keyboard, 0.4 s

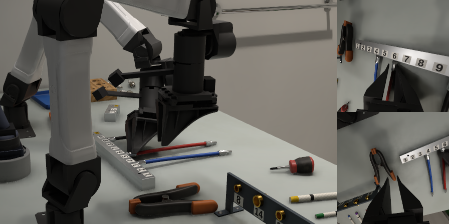R -3 358 983, -2 100 -1, -30 0 95, 21. L -71 453 1162, 1 84 -55, -41 50 76, 19. Camera 1278, 1 30 95, 100 -2 0

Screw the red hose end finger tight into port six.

L> d3 r2 s3 i27 j16
